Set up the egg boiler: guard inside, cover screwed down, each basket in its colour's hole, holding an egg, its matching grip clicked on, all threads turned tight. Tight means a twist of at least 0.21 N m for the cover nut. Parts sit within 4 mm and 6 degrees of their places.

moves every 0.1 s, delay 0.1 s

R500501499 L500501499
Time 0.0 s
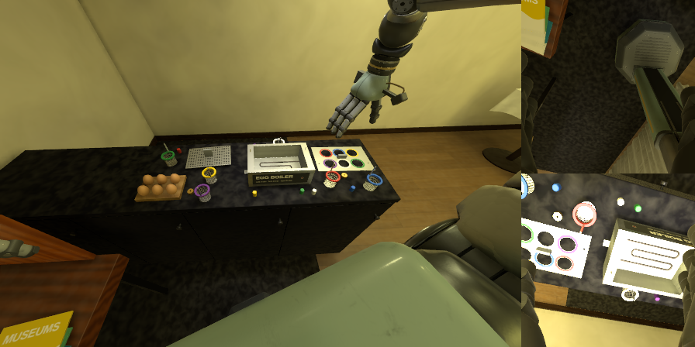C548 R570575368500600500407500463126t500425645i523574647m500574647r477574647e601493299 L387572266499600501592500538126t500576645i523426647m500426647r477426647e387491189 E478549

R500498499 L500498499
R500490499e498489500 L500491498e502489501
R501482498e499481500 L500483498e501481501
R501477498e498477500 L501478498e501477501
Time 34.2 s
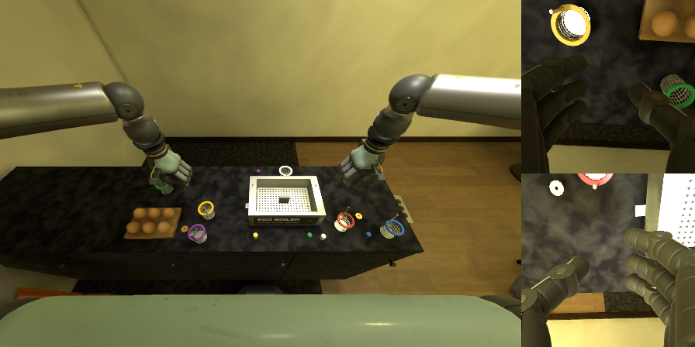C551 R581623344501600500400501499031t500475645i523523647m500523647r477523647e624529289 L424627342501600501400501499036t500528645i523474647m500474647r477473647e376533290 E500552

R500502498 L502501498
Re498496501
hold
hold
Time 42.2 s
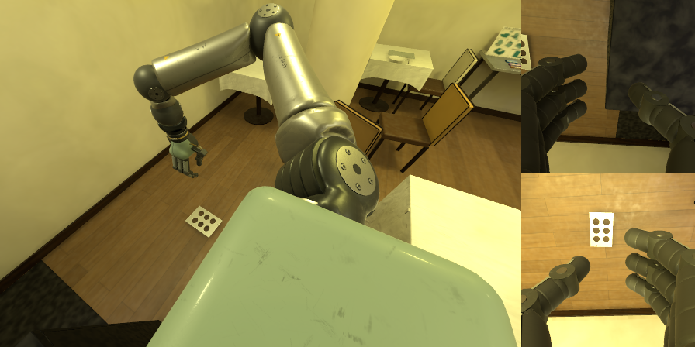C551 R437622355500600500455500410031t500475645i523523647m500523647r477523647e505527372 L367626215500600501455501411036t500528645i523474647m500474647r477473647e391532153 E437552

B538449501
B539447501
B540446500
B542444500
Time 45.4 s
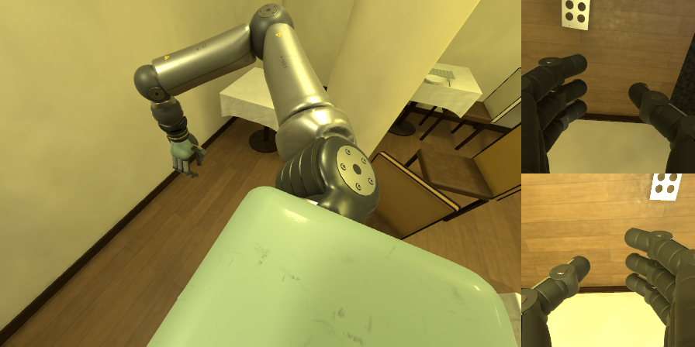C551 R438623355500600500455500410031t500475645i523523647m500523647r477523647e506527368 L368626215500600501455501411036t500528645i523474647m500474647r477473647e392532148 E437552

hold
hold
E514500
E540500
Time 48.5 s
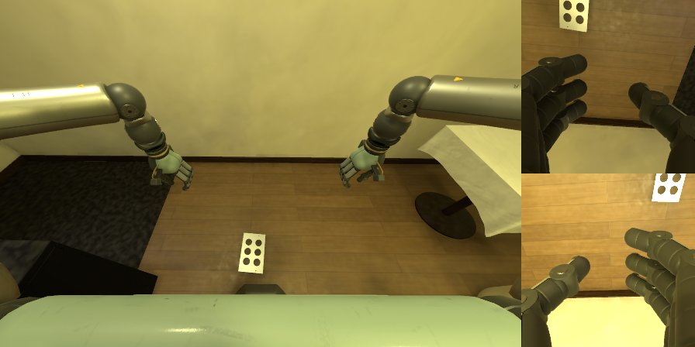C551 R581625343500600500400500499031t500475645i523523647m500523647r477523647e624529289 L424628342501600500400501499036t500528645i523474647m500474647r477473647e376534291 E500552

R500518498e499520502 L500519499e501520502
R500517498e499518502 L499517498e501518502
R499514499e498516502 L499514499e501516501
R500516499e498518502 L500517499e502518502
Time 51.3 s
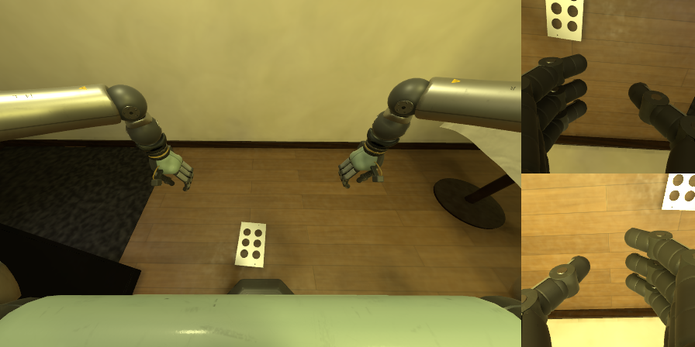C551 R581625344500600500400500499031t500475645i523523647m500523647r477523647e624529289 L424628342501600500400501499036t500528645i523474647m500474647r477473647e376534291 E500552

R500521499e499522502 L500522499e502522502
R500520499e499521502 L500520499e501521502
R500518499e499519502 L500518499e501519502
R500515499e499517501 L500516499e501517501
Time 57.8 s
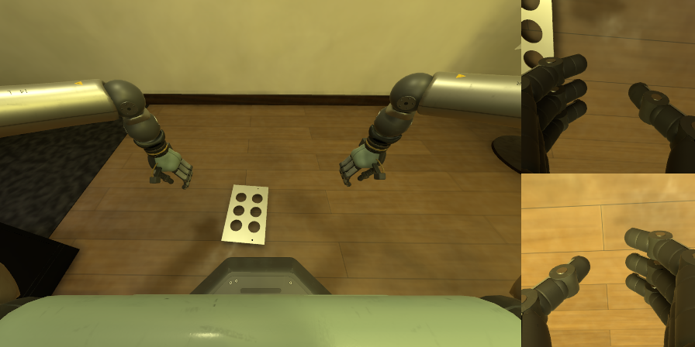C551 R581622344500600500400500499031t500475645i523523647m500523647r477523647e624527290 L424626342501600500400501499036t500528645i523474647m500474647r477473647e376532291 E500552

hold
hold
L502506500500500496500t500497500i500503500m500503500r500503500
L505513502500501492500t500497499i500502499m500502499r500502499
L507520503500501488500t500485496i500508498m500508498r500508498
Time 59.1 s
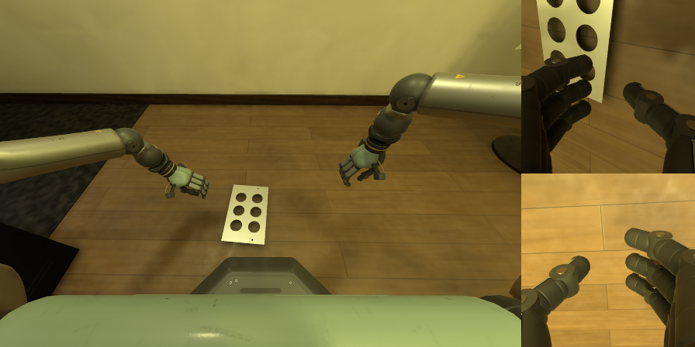C551 R581622344500600500400500499031t500475645i523523647m500523647r477523647e624527290 L437656348552585497415552504027t500523645i523478647m500478647r477478647e373556290 E500552

L516538505499501482500
L516536504499501482500
L515534503499501483500
L515530502500501487500
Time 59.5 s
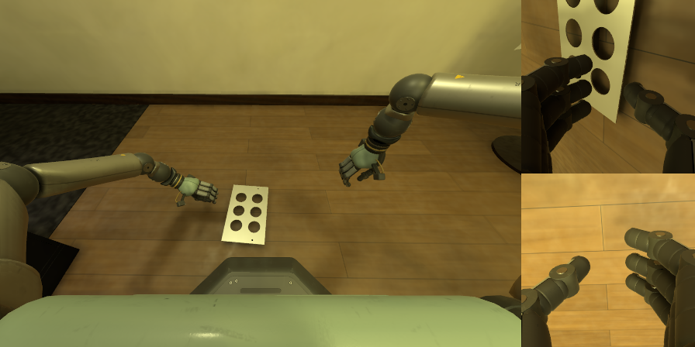C551 R581623344500600500400500499031t500475645i523523647m500523647r477523647e624527290 L445673350573568494432573505028t500523645i523478647m500478647r477478647e381573295 E500552

L514527501500500493500
L512523500500500497500
L510518499
L506510500
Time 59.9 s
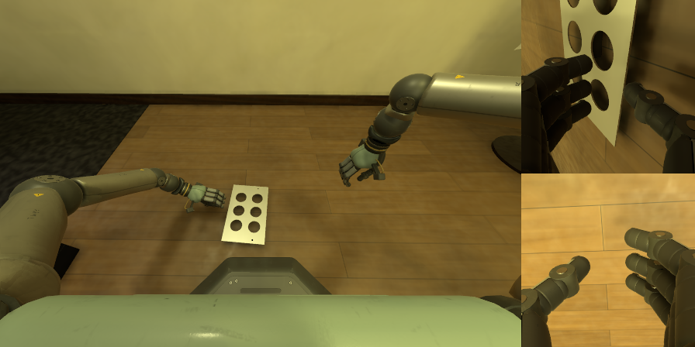C551 R581623344500600500400500499031t500475645i523523647m500523647r477523647e624527290 L450684350580560493440580505028t500523645i523478647m500478647r477478647e388583297 E500552

L502503500500499500500
hold
hold
hold
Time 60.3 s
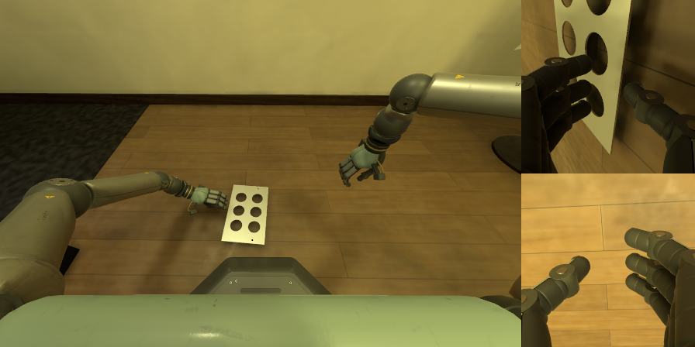C551 R581623344500600500400500499031t500475645i523523647m500523647r477523647e624527290 L451686350580560494440580504028t500523645i523478647m500478647r477478647e389584297 E500552

hold
L500498501
hold
L500498501
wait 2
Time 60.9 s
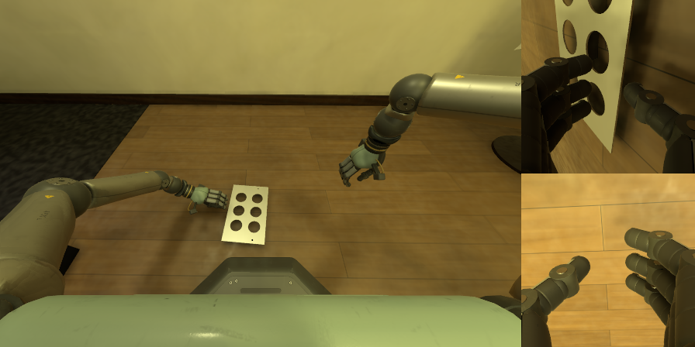C551 R581623344500600500400500499031t500475645i523523647m500523647r477523647e624527290 L451686351580560494440580504028t500523645i523478647m500478647r477478647e389584297 E500552

L501506498
L503513496500499500500
L506515496
L507514498501499500500
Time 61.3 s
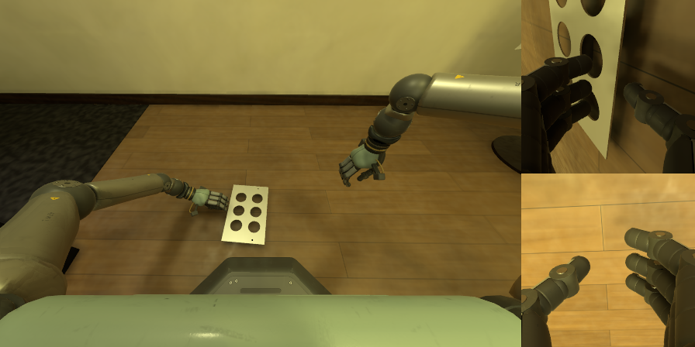C551 R581623344500600500400500499031t500475645i523523647m500523647r477523647e624527290 L453690350580560494440580504028t500523645i523478647m500478647r477478647e391587297 E500552

L510511499
L511507498
L512502499
L513500499
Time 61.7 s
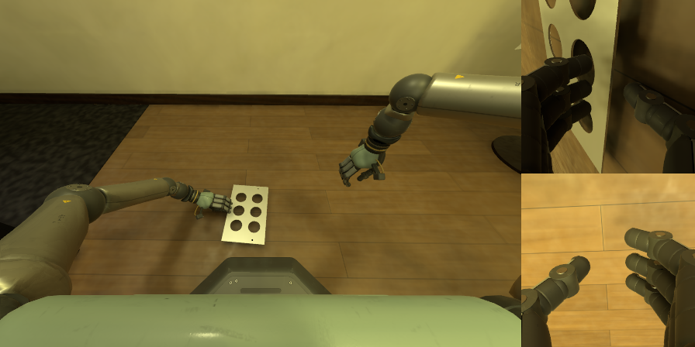C551 R581623344500600500400500499031t500475645i523523647m500523647r477523647e624527290 L457694349580560495440580504028t500523645i523478647m500478647r477478647e393590297 E500552

L513499499
L512499498
L508498499
L505497499
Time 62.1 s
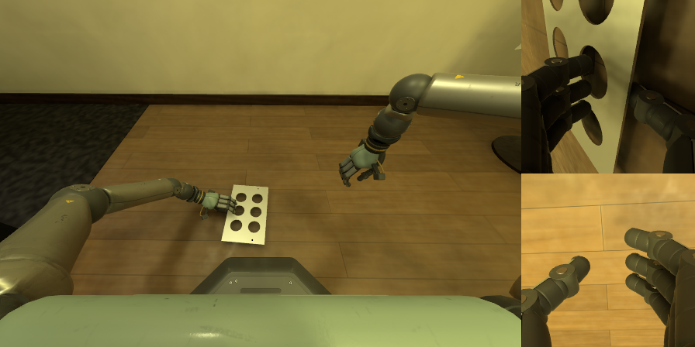C551 R581623344500600500400500499031t500475645i523523647m500523647r477523647e624527290 L462694349580560495440580504028t500523645i523478647m500478647r477478647e394591298 E500552

L503494500500500498500
L502491500499500496500
L501489500499500493500
L501488500500500490500
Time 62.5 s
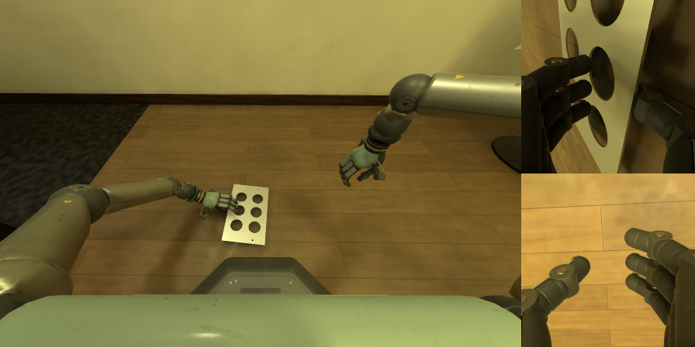C551 R581623344500600500400500499031t500475645i523523647m500523647r477523647e624527290 L464690349583555495445584503028t500523645i523478647m500478647r477478647e393591297 E500552

L501489500500500490500
L502490500499500491500
L502491500499500492500
L501493500500500494500
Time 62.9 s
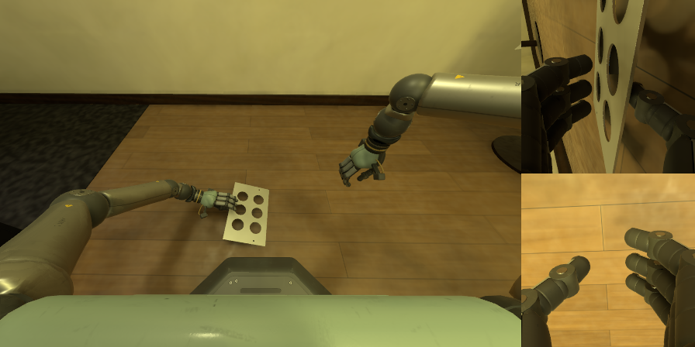C551 R581623344500600500400500499031t500475645i523523647m500523647r477523647e624527290 L464686349590543494457590502029t500525645i523478647m500478647r477478647e394594295 E500552

hold
Lt500498499
Lt500497499
L500498499
Lt500496499
hold
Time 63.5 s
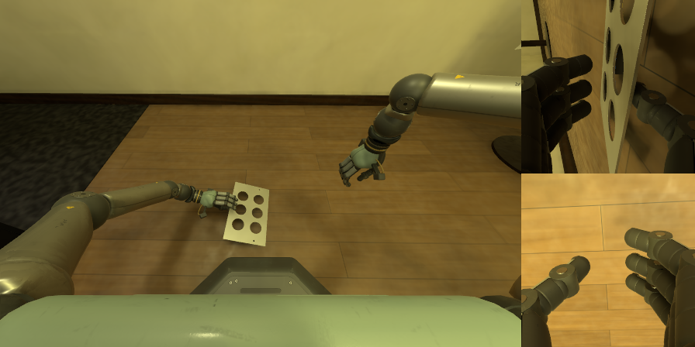C551 R581623344500600500400500499031t500475645i523523647m500523647r477523647e624527290 L464685348591541494459591503030t500526646i523478647m500478647r477478647e394594295 E500552

Lt500497499i500502500m500502500r500502500
L498500500t500498499i500505500m500505500r500505500
L497502501500500499500t500499499
Li500505500m500505500r500505500
L499499500i500505500m500505500r500505500
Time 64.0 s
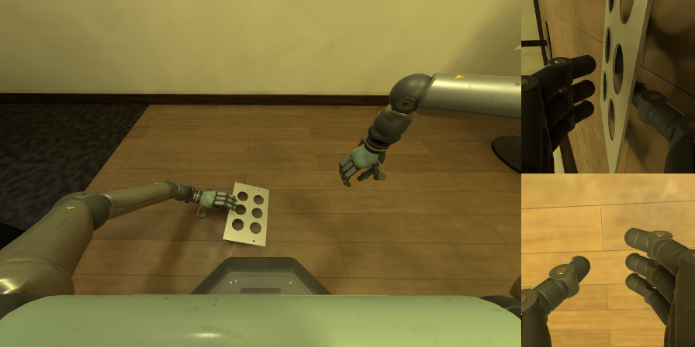C551 R581623344500600500400500499031t500475645i523523647m500523647r477523647e624527290 L464686349591540494460592503026t500526645i523482647m500482647r477482647e395595295 E500552

Lt500499500i500505500m500505500r500505500
Lt500499500i500505500m500505500r500505500
Li500505500m500505500r500505500
Lt500499500i500505500m500505500r500505500
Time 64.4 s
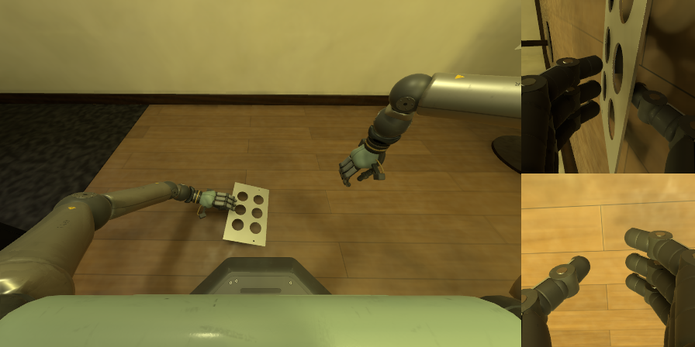C551 R581623344500600500400500499031t500475645i523523647m500523647r477523647e624527290 L463686349591540494460592503021t500526645i523488647m500488647r477488647e394595295 E500552

Li500505500m500505500r500505500
Li500505500m500505500r500505500
Lt500498500i500501500m500501500r500501500
Lt500489497i500503498m500503498r500503498
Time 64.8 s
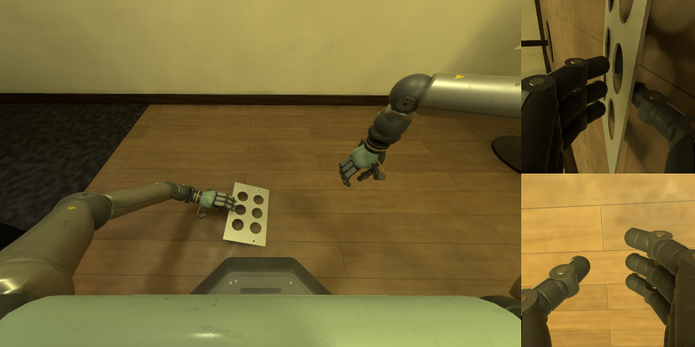C551 R581623344500600500400500499031t500475645i523523647m500523647r477523647e624527290 L463686349591540494460592503016t500527645i523493647m500493647r477493647e394595295 E500552

Lt500477491i500509495m500509495r500509495
Lt500467483i500515492m500515492r500515492
Lt500470484i500514493m500514493r500514493
L500499500t500475486i500514494m500513494r500514494
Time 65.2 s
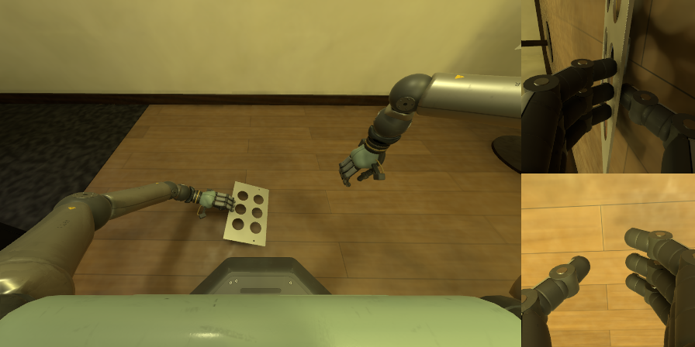C551 R581623344500600500400500499031t500475645i523523647m500523647r477523647e624527290 L464686349591540494460592503000t500514641i523499643m500499643r477499643e395595295 E500552

L499502500500500498500m500513494r500513494
L498505500500500496500t500475486
L498507500500500496500i500513493r500513493
L498505501500500497500
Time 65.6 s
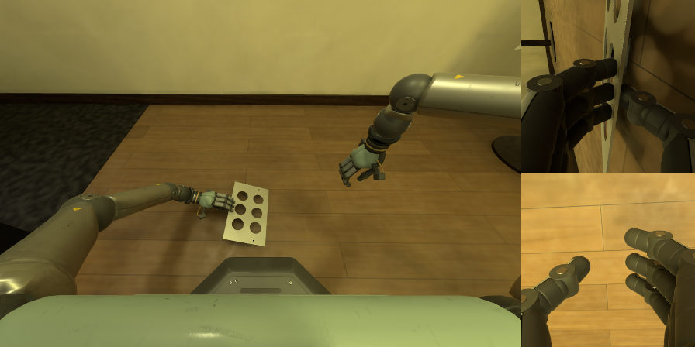C551 R581623344500600500400500499031t500475645i523523647m500523647r477523647e624527290 L463688349593536494464593502000t500514642i523500644m500500644r477500644e398599295 E500552

L499503500500500498500
hold
hold
hold
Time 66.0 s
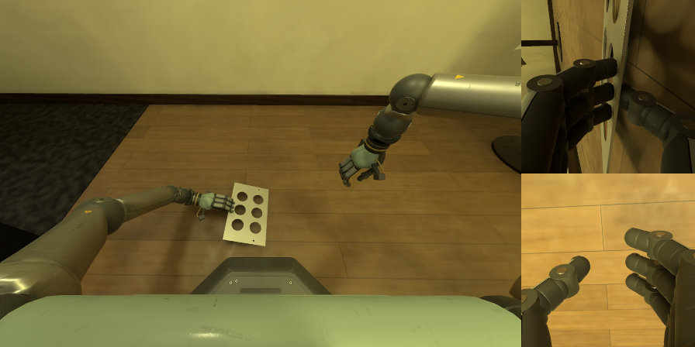C551 R581623344500600500400500499031t500475645i523523647m500523647r477523647e624527290 L462689349594534494466594502000t500514642i523500644m500499644r477500644e400600295 E500552

hold
L501495500500500502500
L503490500500500505500
L505484500501500507500
L508479499501500509500
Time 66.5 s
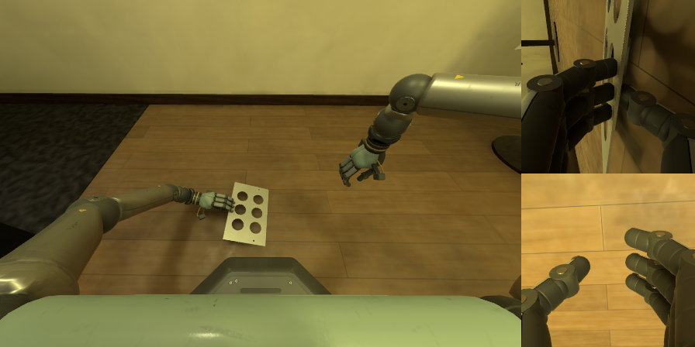C551 R581623344500600500400500499031t500475645i523523647m500523647r477523647e624527290 L463686349592538494462592502000t500514642i523500644m500500644r477500644e394595295 E500552

L511475499501500511500e479469504
L513474499501500512500e483468505
L516473498501500513500
L518474498501500513500
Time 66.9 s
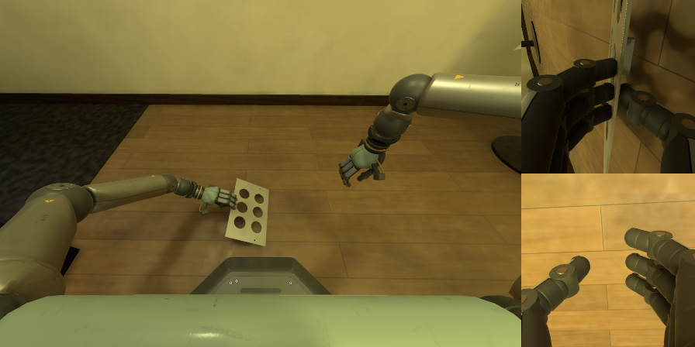C551 R581623344500600500400500499031t500475645i523523647m500523647r477523647e624527290 L468677348584553495447585503000t500514642i523500644m500500644r477500644e386582296 E500552

L519476498501501514500
L521477498501501517500
L523479498501500518500
L524481498502500518500
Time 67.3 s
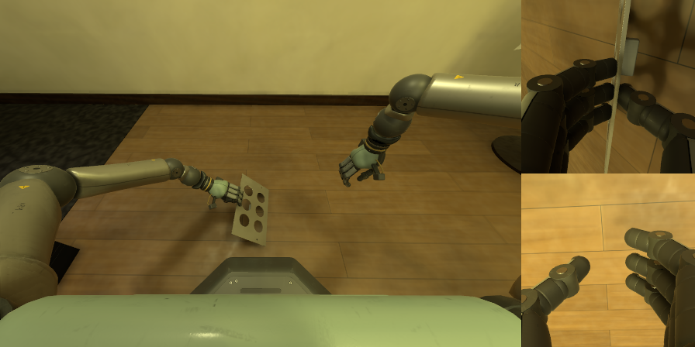C551 R581623344500600500400500499031t500475645i523523647m500523647r477523647e624527290 L477667348570572496429570504000t500514642i523500644m500499644r477500644e387571301 E500552

L525483498502501518500
L526484498501500519500e534478527
L527485498501500519500e540478527
L528485497502500518500e546478526
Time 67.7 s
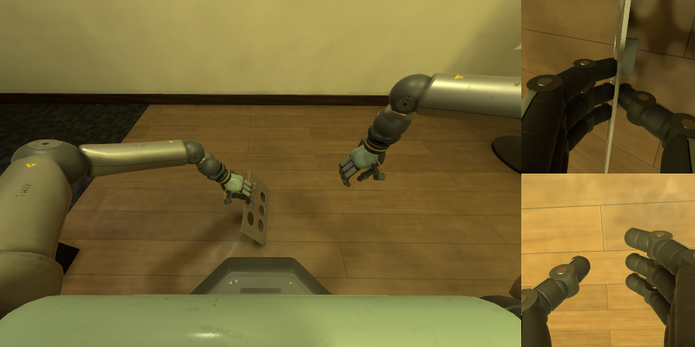C551 R581623344500600500400500499031t500475645i523523647m500523647r477523647e624527290 L488660347547588497412547505000t500514642i523500644m500499644r477499644e401562313 E500552

L528485498502500518500
L529483498501500518500
L528483498501500518500t500476487i500514492m500514493
R500499499 L524483498501501516500
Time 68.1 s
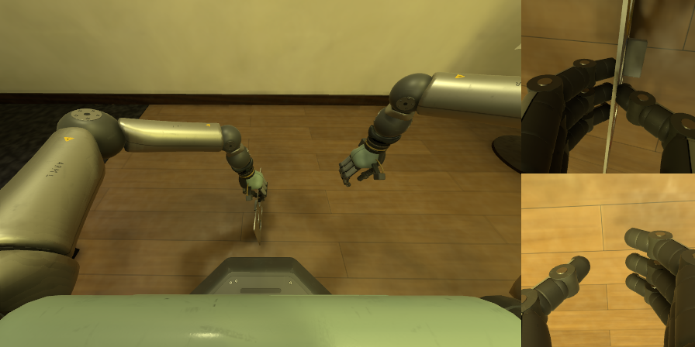C551 R581623344500600500400500499031t500475645i523523647m500523647r477523647e623527290 L500654346521598499403522506000t500514641i523499644m500499644r477499644e425553322 E500552

L515486499501503511500
L504490500501505506500t500475487i500516491m500516491r500516492
L497493501501510504500
L497492500501516505500
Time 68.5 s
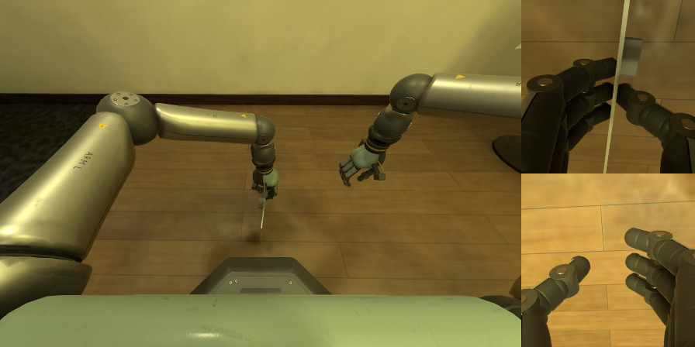C551 R581623344500600500400500499031t500475645i523523647m500523647r477523647e623527290 L504650346507600499401507512000t500514642i523499644m500499645r477500644e437548323 E500552

L496492500501522505500
L494492501501526504500
L492493501501530502500e502486499
L492494500501533501500e498486499
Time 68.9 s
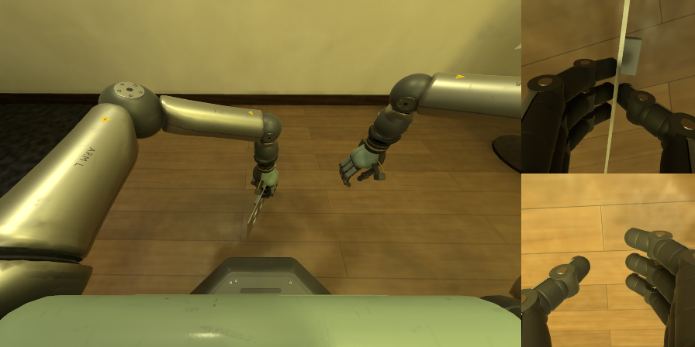C551 R581623344500600500400500499031t500475645i523523647m500523647r477523647e623527290 L502647346500600500411500547000t500514642i523499644m500500644r477500645e440543323 E500552

L491495501500533500500e497488499
L492497501499534500500e498487498
L491498501500535500500e499488498
R499499500 L492498501500534500500e499489498
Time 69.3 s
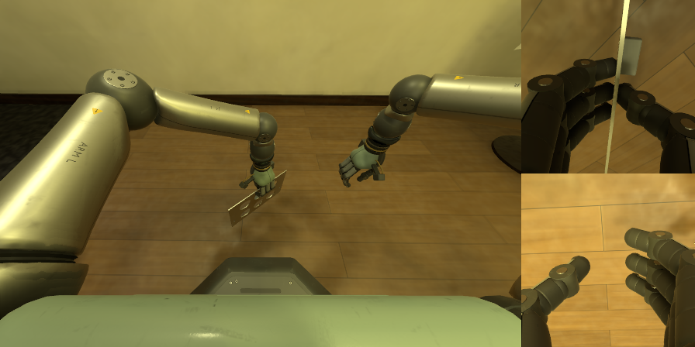C551 R581623344500600500400500499031t500475645i523523647m500523647r477523647e624527290 L499646347500600500446500584000t500514642i523500644m500500644r477500645e439537322 E500552

R495500500500500503500 L492497501500533500500e499488498
R489505500500500506500 L492498501500534500500e500489498
R483508500500501511500 L492498501500535500500e499490498
R478510501500501515500 L492498501500534500500e499491498
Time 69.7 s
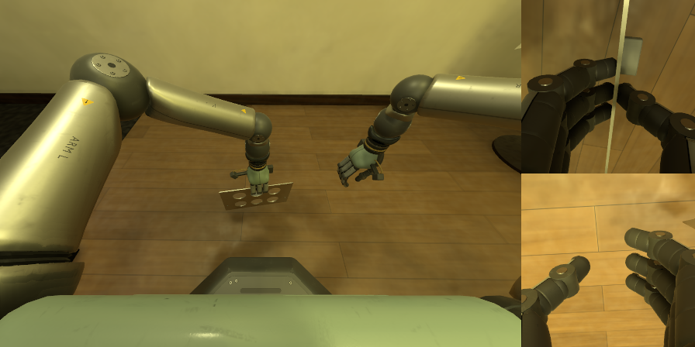C551 R577624344494600500400494499031t500475645i523523647m500523647r477523647e625529289 L495646348500600500495500600000t500514642i523500644m500500644r477500645e438533321 E500552

R473513501500501517500 L491498501501534500500e499490498
R469515501501501518500 L492498501502534499500e493495499
R466516501501502518500 L491498501504534497500e485498499
R465517501501502518500 L491498500506534496500
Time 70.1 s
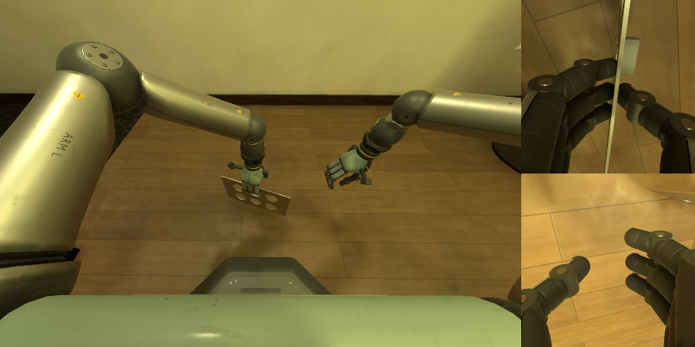C551 R564631345468595500405468501031t500475645i523523647m500523647r477523647e628538287 L492647348501600502546498589000t500514642i523500644m500500644r477500645e435530320 E500552

R465517502501501518500 L491497500507534493500e472497496
R465518501501501518500 L491498500508534490500e460505495
R465517501501501517500 L491498500508534488500e453515494
R465517501501502517500 L491498501507534487500e453515491
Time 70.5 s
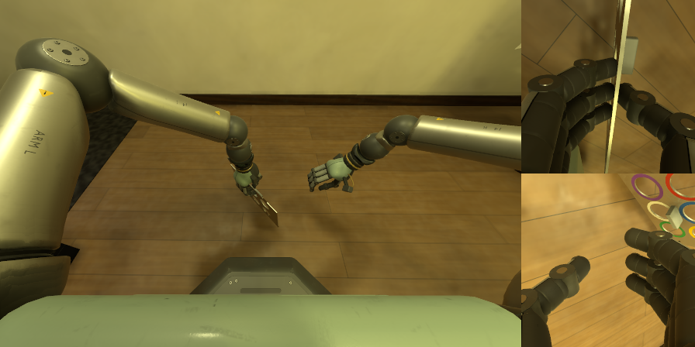C551 R549638345445583501417445502031t500475645i523523647m500523647r477523647e629547288 L488646348515598509583482553000t500514642i523500644m500500644r477500645e419531318 E500552

R465518501501502518500 L491498501505532486500r500516490e457517489
R466518501501501518500 L492498501503529487500e462519489
R469516501501501518500 L493498501502524488500e472518491
R473514501501502517500 L495498501501518490500e480518493
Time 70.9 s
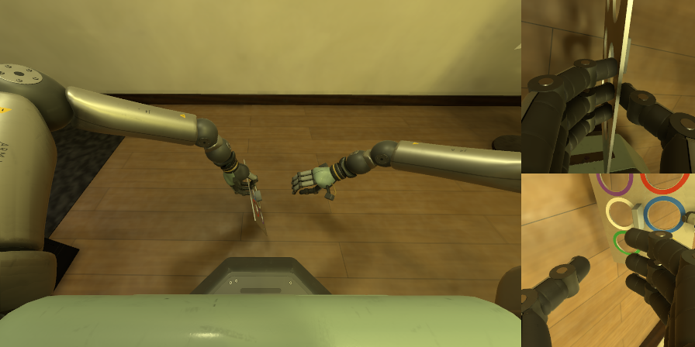C551 R533646346425566503434425503031t500475645i523523647m500523647r477523647e627559291 L485646349536593503593463510000t500515643i523500644m500500644r477500644e403538313 E500552

R476512501502502516500 L497498501501512492500
R477512501501501515500 L497498501501508495500
R478511501501501510500
R477512500 L499498500500501499500
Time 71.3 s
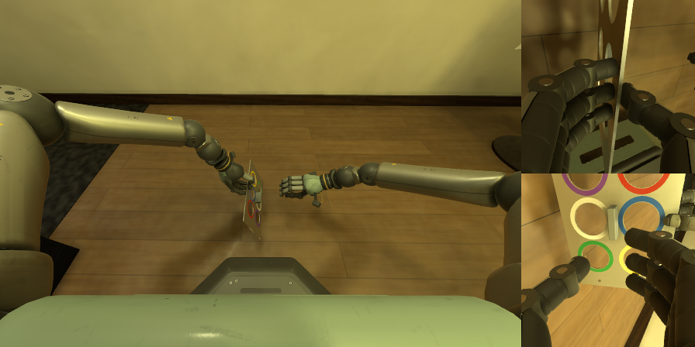C551 R523651347412547505453412503031t500475645i523523647m500523647r477523647e623570292 L484646349545589498589455494000t500515643i523500644m500500644r477500644e399542312 E500552

R479510501501500501500
R482508501 L500498500
R489504500 L500498500500500499500r500514491
hold
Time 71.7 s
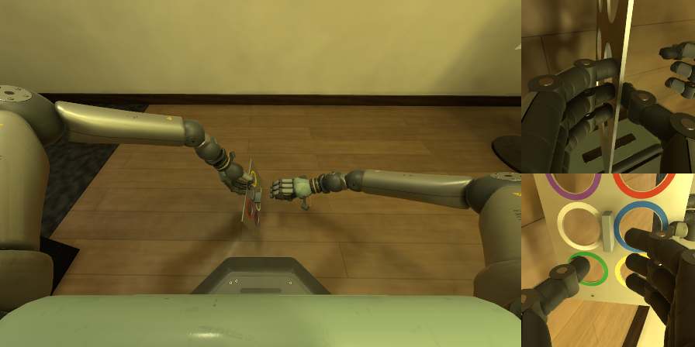C551 R514656347411545505455411503031t500475645i523523647m500523647r477523647e618575296 L484646349545589497589455494000t500515643i523500644m500500644r477501644e399542312 E500552

R500499500
hold
hold
hold
R500499501
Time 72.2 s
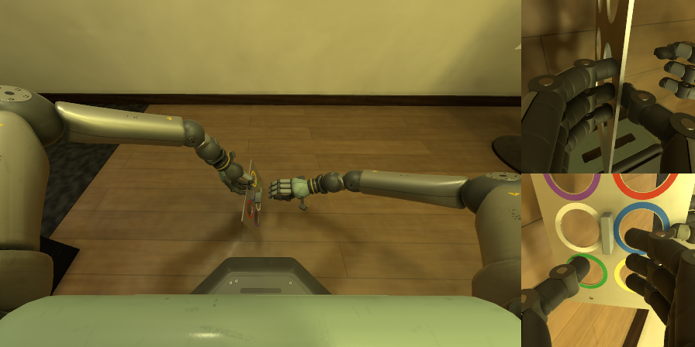C551 R514656347411546506455411503031t500475645i523523647m500523647r477523647e618575296 L484646349545589497589455494000t500515643i523500644m500500644r477500644e399542312 E500552

R500498501
hold
hold
R500499500
hold
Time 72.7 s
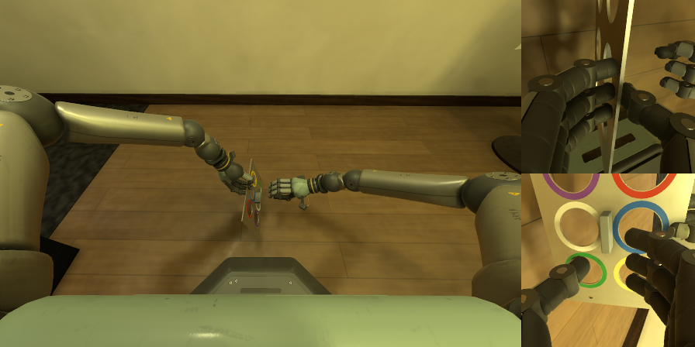C551 R514655347411546506455411503031t500475645i523523647m500523647r477523647e618574296 L484646349545589497589455494000t500515643i523500644m500500644r477500644e399542312 E500552

R497502500500500502500
R490508500499501506500
R484513501499502510500
R481514501499502512500
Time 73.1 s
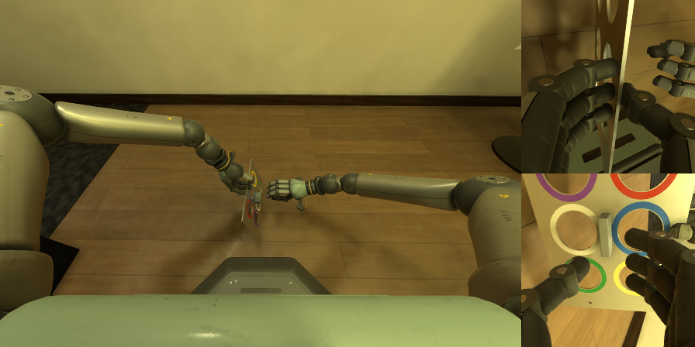C551 R510659348408538506462408504031t500475645i523523647m500523647r477523647e615581296 L484646349545589497589455494000t500515643i523500644m500500644r477500644e399542312 E500552

R480513501500501510500e482525503
R480510501500501505500
R481506501t500502500i500496499m500497500r500496499
R483504501t500504500i500494499m500495500r500494499
